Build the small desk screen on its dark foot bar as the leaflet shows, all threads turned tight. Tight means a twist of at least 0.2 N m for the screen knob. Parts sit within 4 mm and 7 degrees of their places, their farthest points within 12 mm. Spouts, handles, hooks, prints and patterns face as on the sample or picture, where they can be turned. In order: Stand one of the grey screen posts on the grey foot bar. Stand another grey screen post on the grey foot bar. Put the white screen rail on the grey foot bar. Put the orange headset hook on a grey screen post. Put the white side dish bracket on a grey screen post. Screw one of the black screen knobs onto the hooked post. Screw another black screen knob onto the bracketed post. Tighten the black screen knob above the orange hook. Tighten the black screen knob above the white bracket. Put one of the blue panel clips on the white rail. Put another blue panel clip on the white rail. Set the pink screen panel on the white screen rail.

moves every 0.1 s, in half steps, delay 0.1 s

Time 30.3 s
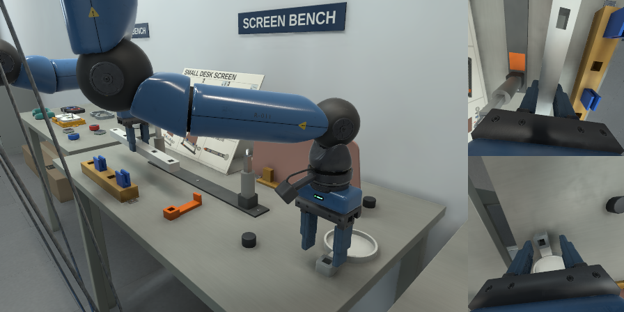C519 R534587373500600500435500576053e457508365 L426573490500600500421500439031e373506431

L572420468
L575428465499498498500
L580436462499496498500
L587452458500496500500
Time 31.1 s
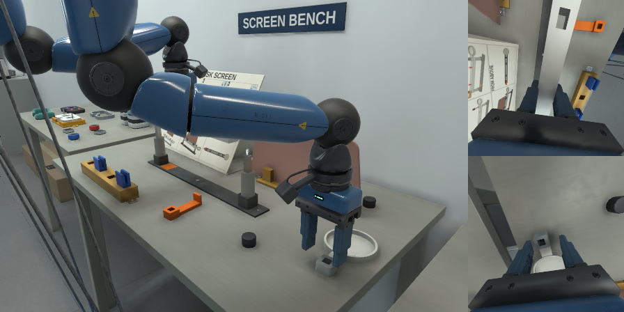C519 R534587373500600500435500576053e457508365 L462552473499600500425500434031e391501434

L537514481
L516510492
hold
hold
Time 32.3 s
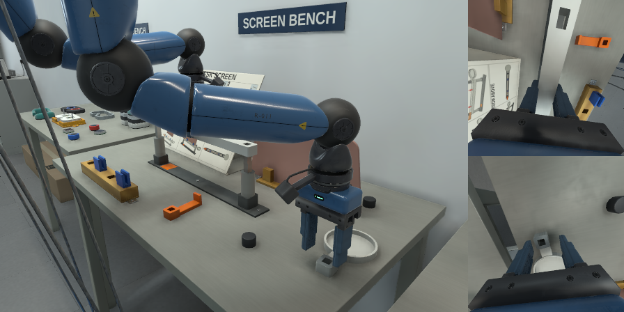C519 R534587373500600500435500576053e457508365 L470560469500600500425500434031e398498434

L500526500
L500526500
L500524500
L500518500
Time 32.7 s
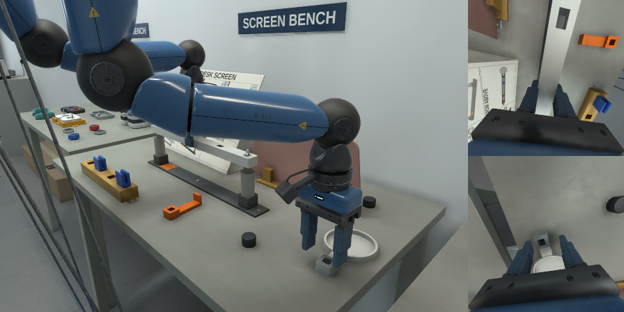C519 R534587373500600500435500576053e457508365 L469566469500600500425500434031e398498434

L499514498
L499510498
L500506500
L500500500
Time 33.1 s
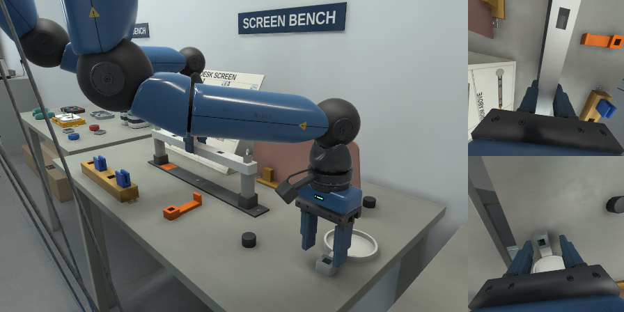C519 R534587373500600500435500576053e457508365 L469570469500600500425500434031e398497435

hold
hold
L500502500500500500518
hold
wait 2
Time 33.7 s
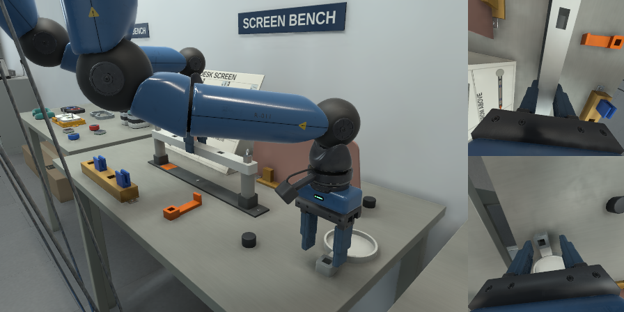C519 R534587373500600500435500576053e457508365 L470570469500600500425500434031e399497435

L500500500
hold
L499488498500502500500
L499472498500506500500
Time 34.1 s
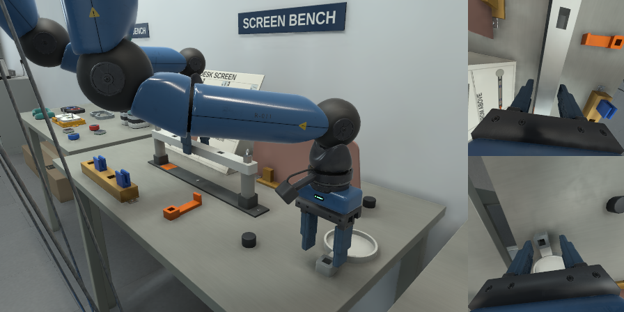C519 R534587373500600500435500576053e457508365 L470570469500600500425500434049e399497435

L499450491500522500500
L500428478500548500500
L501434454500564500500
L504464426500568500500
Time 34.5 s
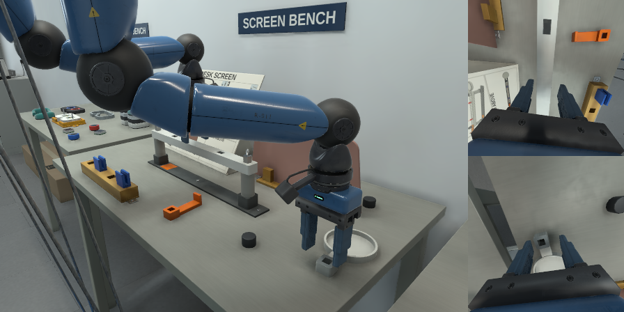C519 R534587373500600500435500576053e457508365 L470560467500600500414500449049e397498433

L504504411500570500500
L504536414500570500500
L502560422501570502500
L503572434500570500500
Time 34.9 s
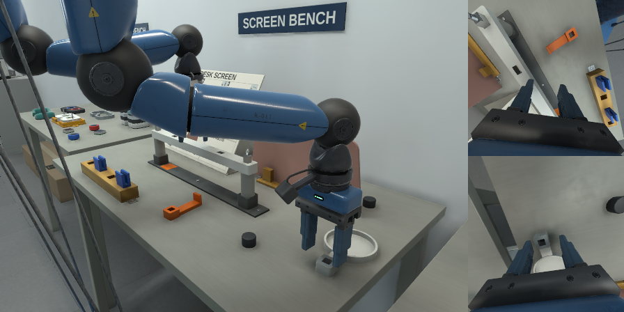C519 R534587373500600500435500576053e457508365 L470559449500600500400500500049e394501426

L503580446498568501500
L501584457498566501500
L502574470499556498500
L500556486499542498500
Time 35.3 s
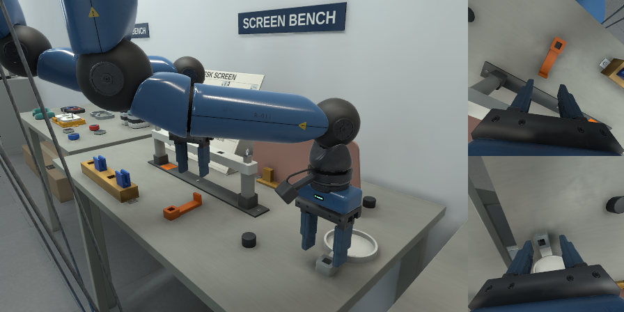C519 R534587373500600500435500576053e457508365 L471576437499600500414499551049e395501422

L501532494499526498500
L499512498
L500502500500502500500
hold
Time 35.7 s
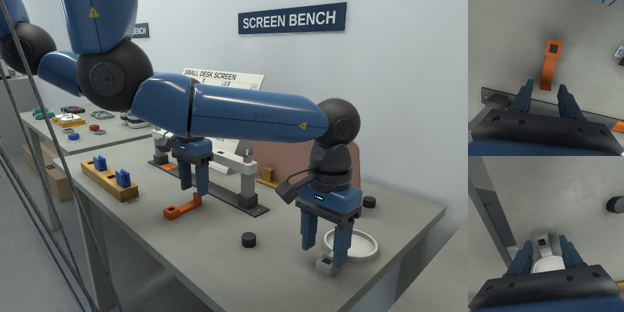C519 R534587373500600500435500576053e457508365 L471585435500600500427500568049e396500422

L500498500
hold
L498502501
L500518500
L500534500
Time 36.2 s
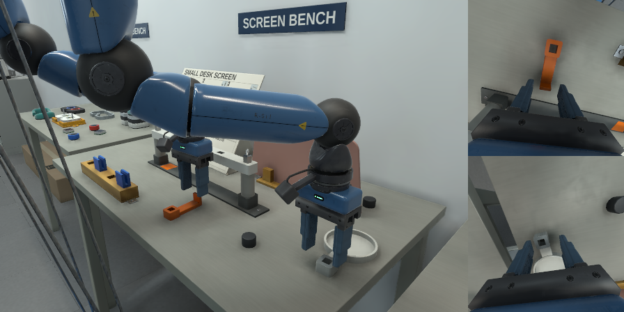C519 R534587373500600500435500576053e457508365 L471585435500600500427500568049e397500422

L500536500
L500532500
L500518500
L500504500
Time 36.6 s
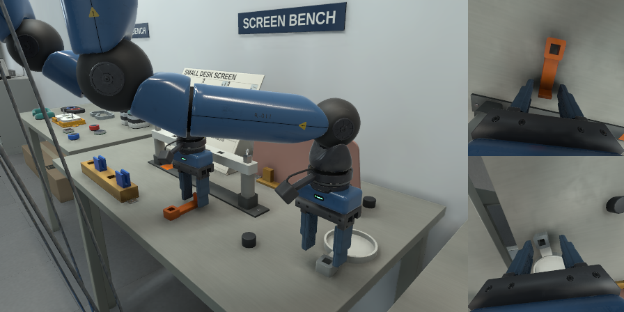C519 R534587373500600500435500576053e457508365 L471593435500600500427500568049e401498423

hold
hold
hold
L500500500500500500460
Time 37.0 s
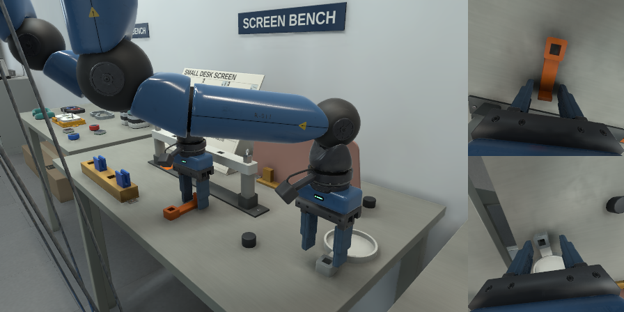C519 R534587373500600500435500576053e457508365 L471593435500600500427500568049e401498423

L500500500500500500460
L500500500500500500460
L500498500500500500460
L500498500500500500468
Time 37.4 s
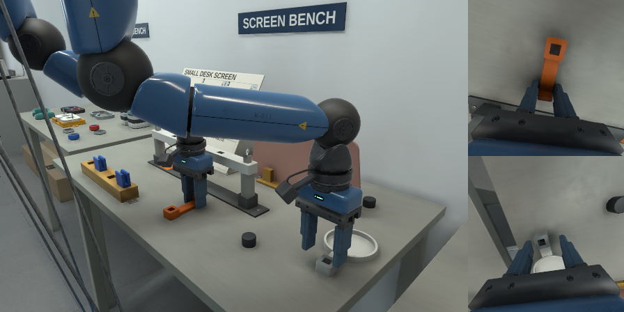C519 R534587373500600500435500576053e457508365 L471593435500600500427500568028e401498423

hold
L500498500
R502500499500496500500 L498482501500496500500
R504502495500492500500 L495464508500490500500
R506504491500488500500 L486446526500480500500
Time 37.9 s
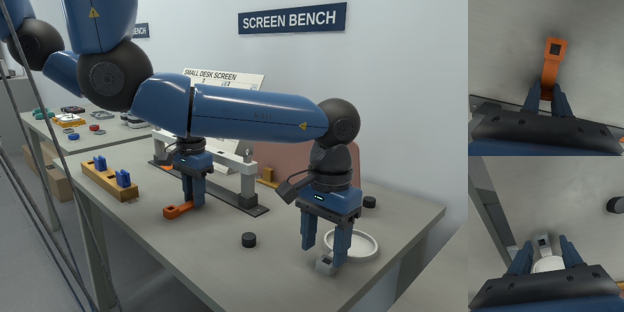C519 R534587373500600500434500575053e457508365 L471591435500600500426500567025e400499423

R506506491500486500500 L474436545500470500500
R504516495500490500500 L466436558500464500500
R502526499 L463440564501464502500
R500524500 L462444570501464502500
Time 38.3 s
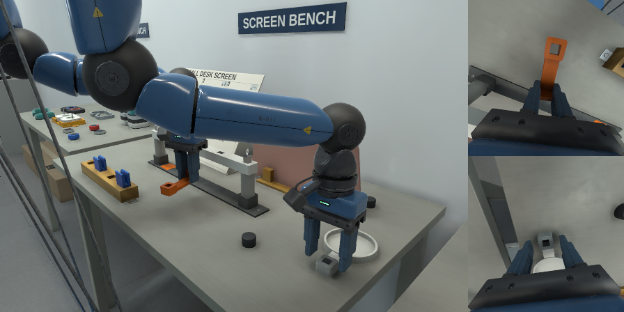C519 R535589371500600500428500569053e459508366 L466578444501600500414501550025e390502424

R500516500 L461446573500464500500
L460450571500464500500
L460452571501464502500
L458456575501462502500
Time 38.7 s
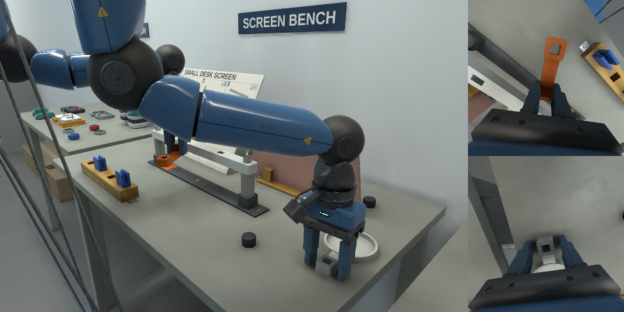C519 R535593371500600500428500569053e460508366 L458566459501600500403501525025e384504427

L457460578500464500500
L457464578500464500500
L457466578501464502500
R500500500 L457472580501464502500
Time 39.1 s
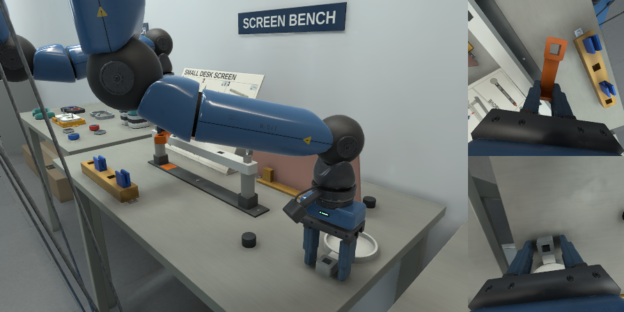C519 R535593371500600500428500569053e460508366 L448557476501600500400501497025e382504431

L457476580500464500500
L455482582500464500500
L453488583501464502500
L453492583501464502500
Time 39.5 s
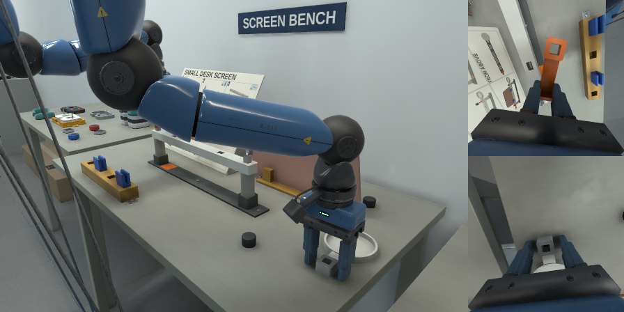C519 R535593371500600500428500569053e460508366 L438552494501600500405500469025e382503438

L453498583500464500500
L457504580500466500500
L460508574501468502500
L470512553501476502500
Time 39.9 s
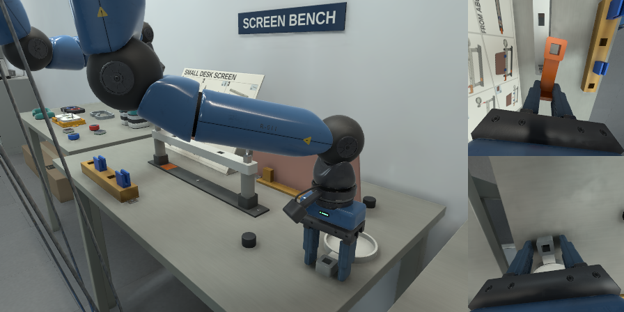C519 R535593371500600500428500569053e460508366 L428552512500600499417500444025e382499448

L483514533502484499500
L493510514502492499500
hold
hold
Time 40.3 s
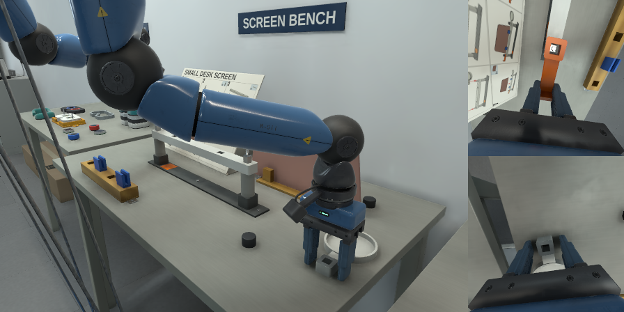C519 R535593372500600500428500569053e460508366 L423555521500600500425500434025e382497452

hold
hold
L500514500
L500528500
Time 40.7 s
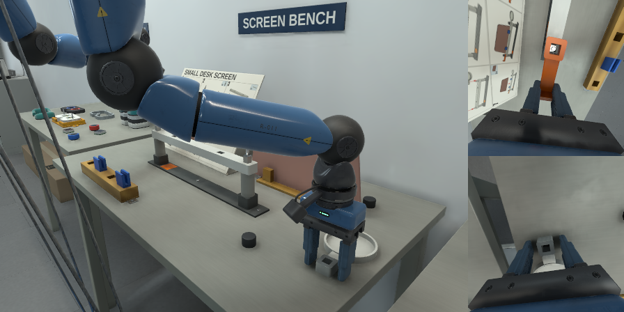C519 R535593371500600500428500569053e460508366 L424555521500600500425500434025e382497452

L500534500
L500532500
L499524498
L500514500
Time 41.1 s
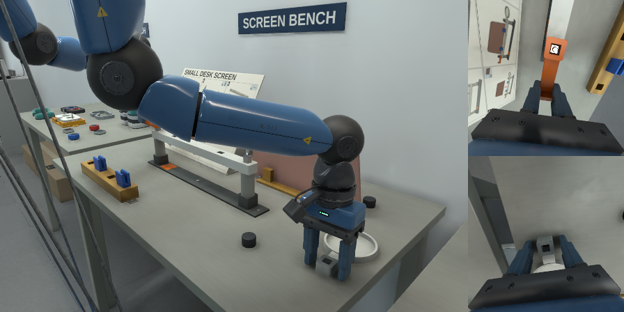C519 R535593371500600500428500569053e460508366 L424562521500600500425500434025e382497453

L500508500
hold
hold
R500500500500500500460 L499500498501500502528
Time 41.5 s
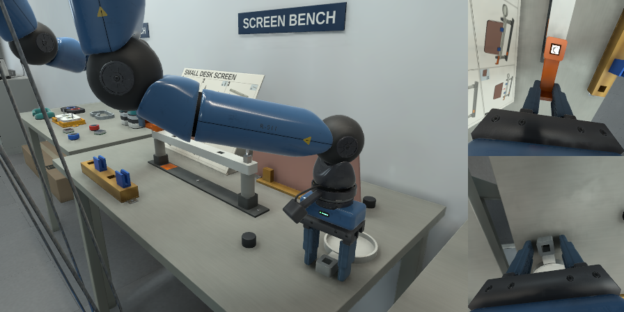C519 R535593371500600500428500569053e460508366 L424564521500600500425500434025e382497453

R500500500500500500460
R500500500500500500460
hold
R500498500
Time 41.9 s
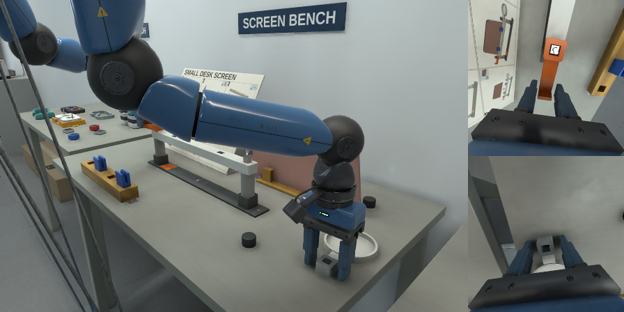C519 R535593371500600500428500569050e460508366 L423564521500600500425500434043e382497453

R500498500500500500460
R500500500500500500471
hold
R498488501500504500500 L499490503500498500500
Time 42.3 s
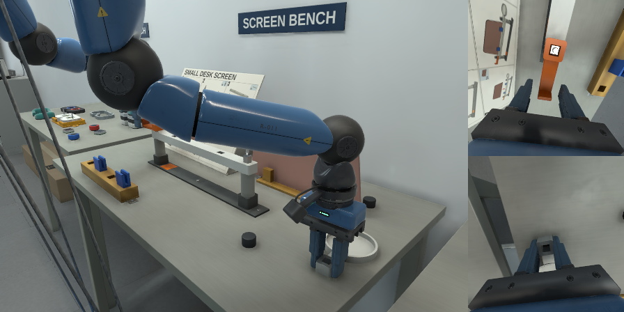C519 R535593371500600500428500569029e460508366 L424564521500600500425500434053e382497452

R496470505500512500500 L499474503500494500500
R488452522500528500500 L490464511500476500500
R472438549500548500500 L474462526499452498500
R460434571500560500500 L461468542499436498500
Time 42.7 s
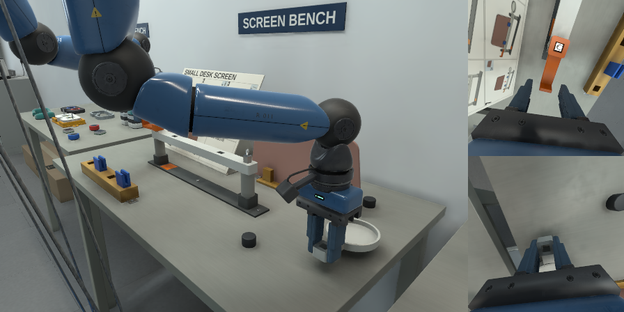C519 R533586375500600499440500580029e457508366 L422558522500600500435500424053e382497453

R455438582502564499500 L453482552500430500500
R455444584502564499500 L450496556500428500500
R456448586501564502500 L450502556500428500500
R456450586501564502500 L452506555501430502500
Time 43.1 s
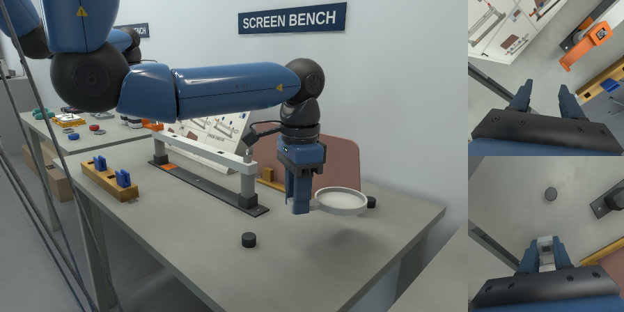C519 R524572393500600499484501599029e450508363 L412555534501600500483500401053e380494460

R456448586503564501500 L452510555501430502500
R455448584503566501500 L453514552500432500500
R454446587502566499500 L455518548500434500500
R454450587500564500500 L464522540502444499500
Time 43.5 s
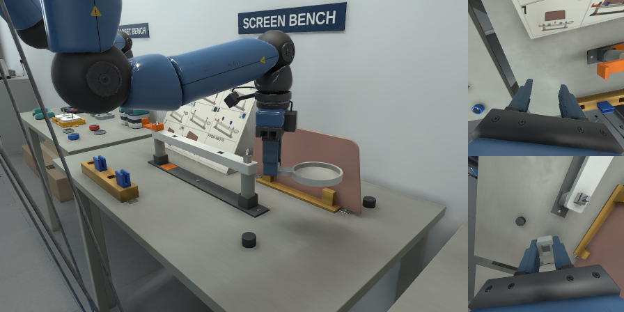C519 R514561411500600500534500594029e451508362 L401558546500600499536499407053e378489469

R456456586501562502500 L479522526503458501500
R463472572501554502500 L490516511501476502500
R475498550500538500500 L498506504
R487510528502522499500 L500498500500498500500
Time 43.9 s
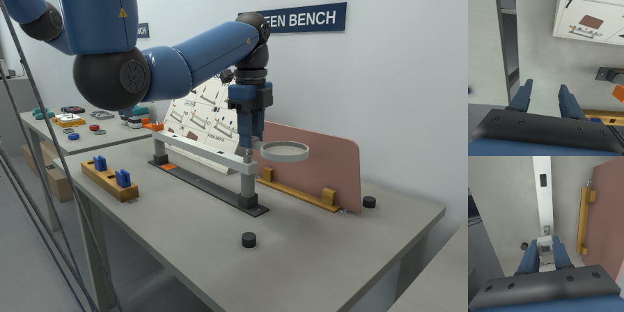C519 R505553428500600499570501571029e456508366 L397562551500600500559500419053e377484476

R495506510502510499500
hold
hold
hold
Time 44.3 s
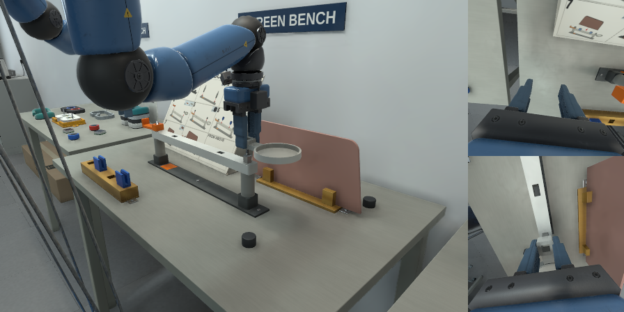C519 R504555431500600500575500566029e456508367 L397562551500600500560500420053e377483476

R500514500
R500528500
R499534498 L500500500
R499532498
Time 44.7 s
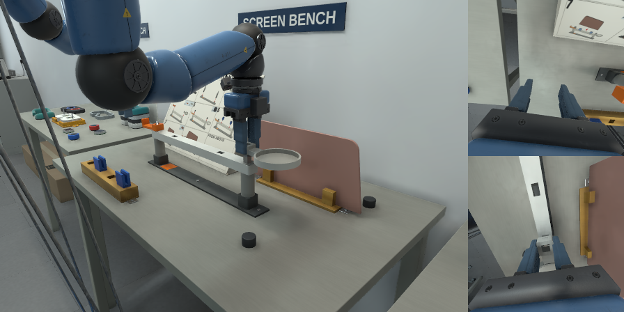C519 R504559431500600500575500566029e456508367 L397562551500600500560500420053e377483476

R500526500
R500516500
R500506500
hold
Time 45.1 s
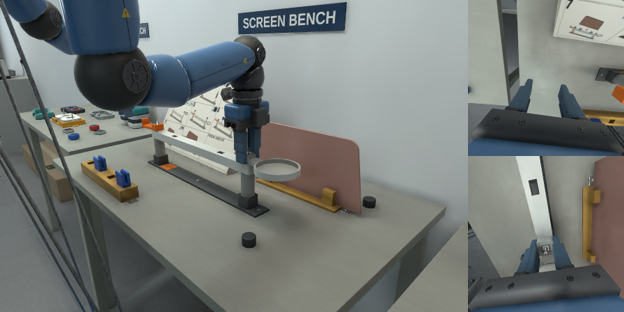C519 R504564431500600500575500566029e456508366 L397562551500600500560500420053e377483476

hold
R500502500500500500524
hold
hold
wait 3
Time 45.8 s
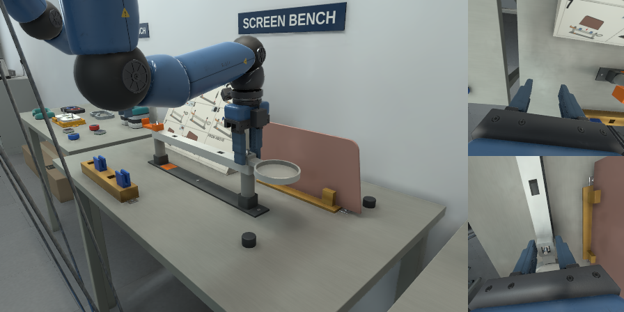C519 R503564431500600500575500566046e456508366 L397562551500600500560500420053e377483476

hold
R499498498
R502486499500502500500
R503466501500506500500
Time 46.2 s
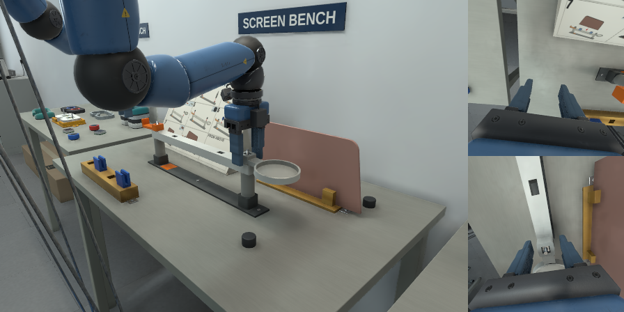C519 R503564431500600500575500566053e456508366 L397562551500600500560500420053e377483476

R518448510500518500500
R546436523500534500500
R572440534500546500500
R589456542498550501500
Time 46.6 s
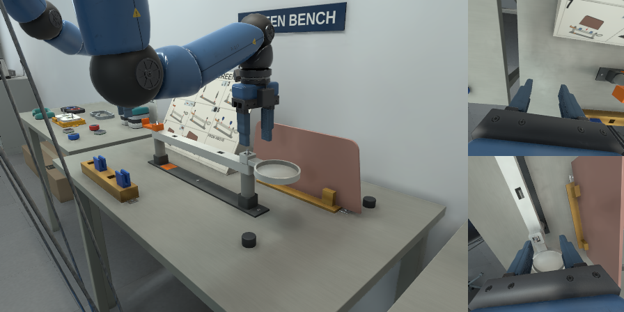C519 R510552434500600500586500551053e460508371 L397562551500600500560500420053e377483476

R597470547498548501500
R598480548500548500500
R597486547502548499500
R599492546501548497500
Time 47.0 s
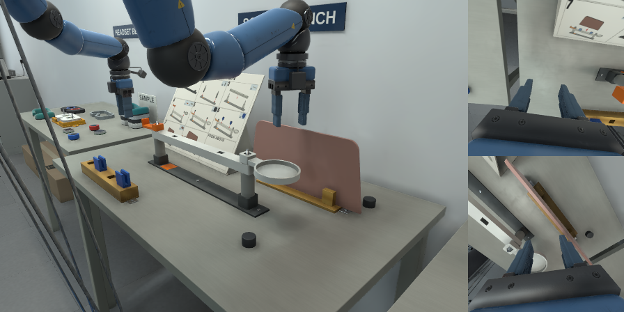C519 R532546444499600500599501515053e475503386 L397562551500600500560500420053e377483476

R597502547499548498500
R594512546500546500500
R576520536502540499500
R549530523501530497500
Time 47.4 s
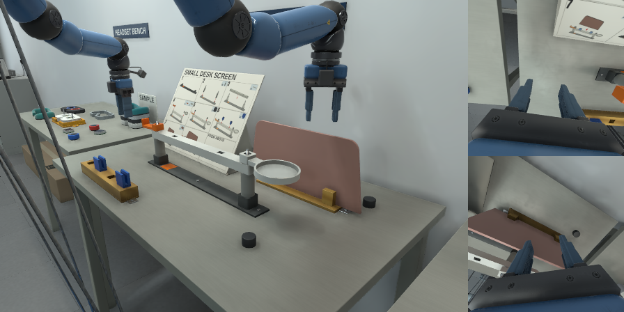C519 R553547454499600499598501479053e492493400 L397562551500600500560500420053e377483476

R522526512501518497500
R505512504
hold
hold
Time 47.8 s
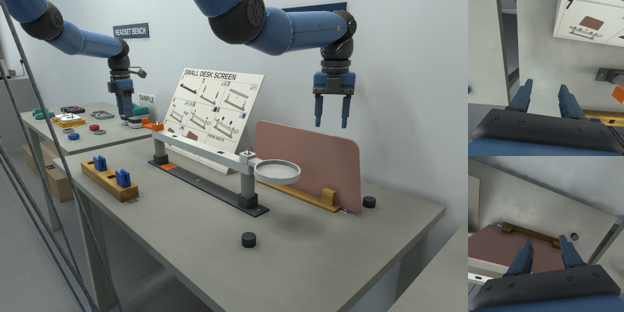C519 R558552457500600500595500468053e498488404 L397562551500600500560500420053e377483476

hold
hold
R508512487500504500500
R520526473500510500500
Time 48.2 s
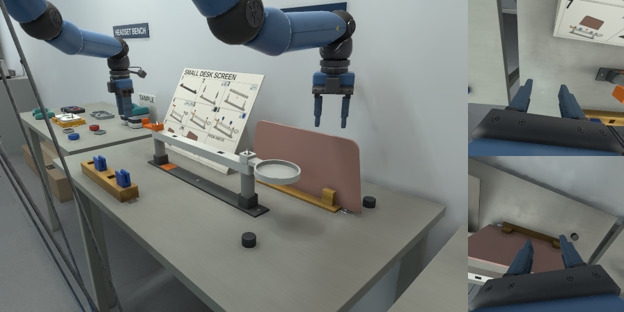C519 R558552456500600500595500468053e498488403 L397562551500600500560500420053e377483476

R532540453500516500500
R539552439500520500500
R545560433500522500500
R547560433500524500500
